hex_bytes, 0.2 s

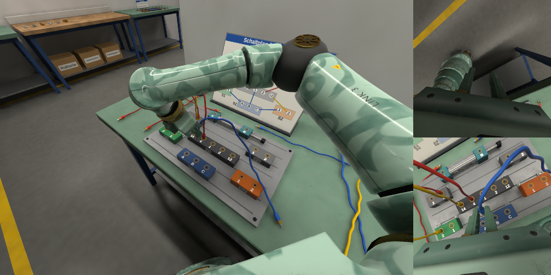R -34 340 342, 40 87 30, 59 0 -81, 13. L -454 318 73, 1 100 0, -10 0 100, 34. Base. Head -15 47. Camera 496, 0 74 68, 100 0 0

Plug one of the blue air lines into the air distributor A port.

6F57A08288AC93C6EAFFF800800800800800800B17800800800800800
